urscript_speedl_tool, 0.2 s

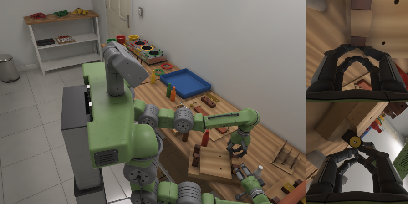R 467 873 655, -3 24 97, -69 -70 15, 0, tips 16 -6 143, 18 10 145, -18 8 146, -18 -8 146. L 473 892 775, -2 100 0, -98 -2 19, 6, tips 18 12 145, 18 -10 144, -18 -4 146, -18 5 145. Base. Camera 961, 2 59 80, 100 -4 0

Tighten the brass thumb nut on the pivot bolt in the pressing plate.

speedl(in_tool([-0.008, 0.010, -0.003, 0.00, 0.00, 0.00]), a=5) # right
rq_move(234) # right
set_thumb([-0.006, -0.013, 0.001]) # right
set_index([0.000, 0.019, 0.003]) # right
set_middle([0.000, 0.016, 0.004]) # right
set_ring([0.000, -0.014, 0.003]) # right
speedl(in_tool([0.000, 0.000, 0.000, 0.00, 0.00, 0.00]), a=5) # left
rq_move(255) # left
set_thumb([0.000, 0.000, 0.000]) # left
set_index([0.000, 0.000, 0.000]) # left
set_middle([0.000, 0.000, 0.000]) # left
set_ring([0.000, 0.000, 0.000]) # left
set_base([0.000, 0.000, 0.00])
